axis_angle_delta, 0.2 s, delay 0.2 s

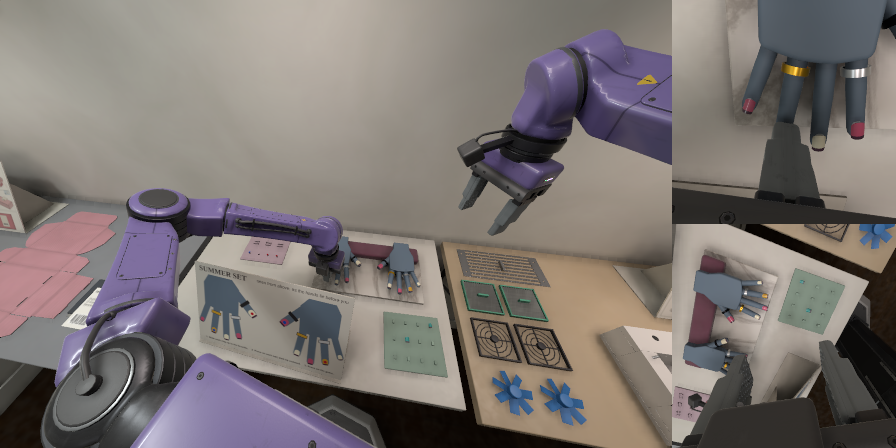R 497 -97 423, 0 0 -100, -71 -71 0, 60. L 452 203 75, 0 0 -100, 9 -100 0, 0. Base. Camera 123 31 707, 63 27 -73, 40 -92 0

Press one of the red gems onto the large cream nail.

right position: 0.1 0.0 0.0
left position: 0.7 4.8 2.3; rotation: 0.00 0.00 1.00 9.5
base: 0.0 0.0 0.0
